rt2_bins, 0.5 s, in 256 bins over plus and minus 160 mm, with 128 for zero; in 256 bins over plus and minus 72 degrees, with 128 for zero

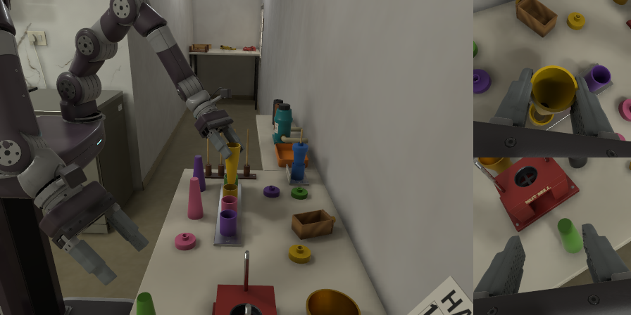R 405 -470 166, 70 -22 -68, -39 -91 -11, 65. L 563 -28 174, 58 -50 -64, -64 -77 2, 43. Base. Camera 581 -889 519, -1 92 -39, 100 2 2

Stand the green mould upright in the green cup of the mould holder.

0 131 119 118 119 127 131 79 128 128 127 129 127 127 149 128 128 128
